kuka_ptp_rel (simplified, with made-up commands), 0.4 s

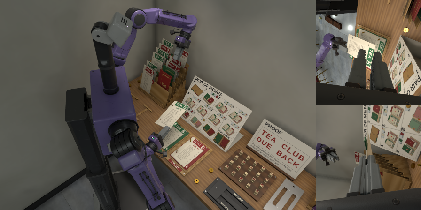R joints 27 45 77 123 108 -75 32, 314 4 165, 79 58 19, 28 -7 -96, 2. L joints 151 17 -7 80 46 -123 -31, 456 327 407, -43 -36 -83, 75 38 -55, 13. Torso joints 832. Base. Camera 67 -757 1177, 17 68 -72, 97 -24 0

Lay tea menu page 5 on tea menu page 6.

R: PTP_REL {A1 -7.92, A2 -3.62, A3 1.39, A4 -8.48, A5 3.97, A6 -5.20, A7 3.45}
R: GRIP(0.0)
L: PTP_REL {A1 2.31, A2 -2.97, A3 -4.31, A4 4.73, A5 -14.43, A6 21.40, A7 -9.46}
